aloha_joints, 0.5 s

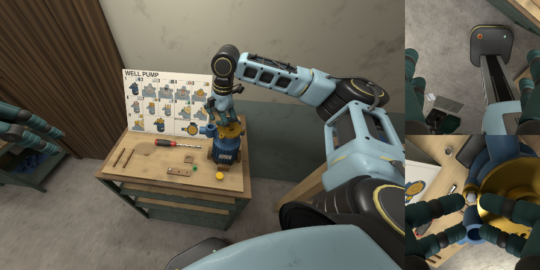R joints 90 58 -82 105 92 -98 -142, 466 -254 1007, 0 0 -100, -99 -16 0, 12, tips 19 -14 109, 19 14 109, -19 14 109, -19 -14 109. L joints 152 49 -116 110 -46 100 -35, 362 196 1205, 0 0 -100, 0 -100 0, 112, tips 19 66 131, 19 -66 131, -19 -66 131, -19 66 131. Torso joints 694. Base. Head -24 49. Camera 125 -32 1391, 60 -27 -75, -41 -91 0
[2.661, 0.858, -2.028, 1.911, -0.807, 1.752, -0.608, 1.00, 0.019, 0.066, 0.131, 0.019, -0.066, 0.131, -0.019, -0.066, 0.131, -0.019, 0.066, 0.131, 1.572, 1.017, -1.429, 1.837, 1.604, -1.709, -2.480, 0.11, 0.019, -0.014, 0.109, 0.019, 0.014, 0.109, -0.019, 0.014, 0.109, -0.019, -0.014, 0.109, 0.694, 0.000, 0.000, 0.000, -0.421, 0.850]

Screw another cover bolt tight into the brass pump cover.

[2.661, 0.858, -2.028, 1.911, -0.808, 1.752, -0.609, 1.00, 0.019, 0.066, 0.131, 0.019, -0.066, 0.131, -0.019, -0.066, 0.131, -0.019, 0.066, 0.131, 1.561, 1.031, -1.415, 1.857, 1.603, -1.715, -2.735, 0.11, 0.019, -0.015, 0.109, 0.019, 0.014, 0.109, -0.019, 0.014, 0.109, -0.019, -0.014, 0.109, 0.694, 0.000, 0.000, 0.000, -0.421, 0.850]
